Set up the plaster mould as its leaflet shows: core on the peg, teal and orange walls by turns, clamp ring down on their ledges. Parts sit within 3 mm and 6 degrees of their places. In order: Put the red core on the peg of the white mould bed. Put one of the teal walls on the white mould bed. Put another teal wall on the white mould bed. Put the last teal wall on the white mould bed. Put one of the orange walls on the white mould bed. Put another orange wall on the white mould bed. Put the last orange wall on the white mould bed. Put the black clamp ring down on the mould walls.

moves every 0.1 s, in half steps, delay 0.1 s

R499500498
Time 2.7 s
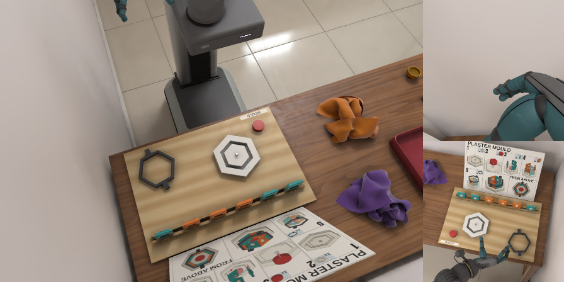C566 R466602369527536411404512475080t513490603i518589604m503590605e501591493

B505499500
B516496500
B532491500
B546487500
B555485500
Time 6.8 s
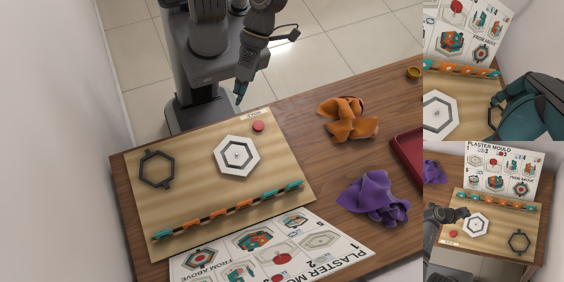C566 R521650351497600502456501410045t513499605i513577607m505537563e496584442

R580638523516442569500t500522500i500486501m500500497
R571644522511444569500t501530498i501477500
R561646519507446564500t501522497i501482498m500500497
R546644514503456552500t499482499i499519497m500500502
R530632510502466538500t499496501i498507498
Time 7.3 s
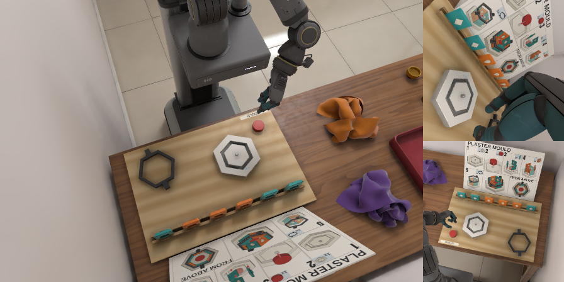C566 R535677355450586503493500400008t514525604i514555608m505537560e506584411

R515604507500480522500t499495501i499503498m500500502
R506572504t500499499i500498498m500500501
R501540502t500491499i500507499
Rt500485500i500515500
Rt500485500i500514500
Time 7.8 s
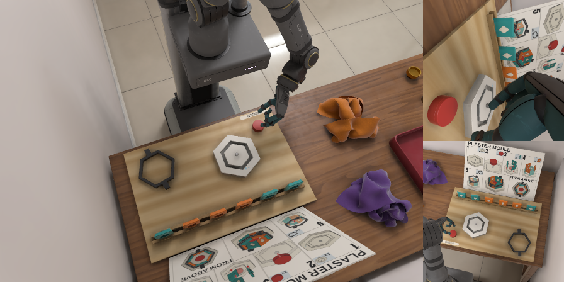C566 R538696357436576495508500400025t513514604i513565605m505537562e519595393

Rt500490500
hold
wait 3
R499498498
hold
hold
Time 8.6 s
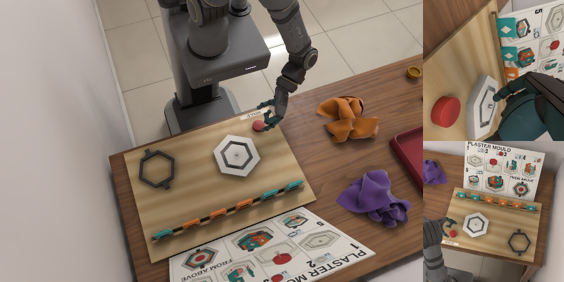C566 R538697357436577495508500400046t513499604i513579605m505537562e519595393

hold
R497514499t500503500i500497500
R498530501t500505500i500495500
R498548501i500495500
R498556501t500504500i500495500
R498558501t500504500i500495500
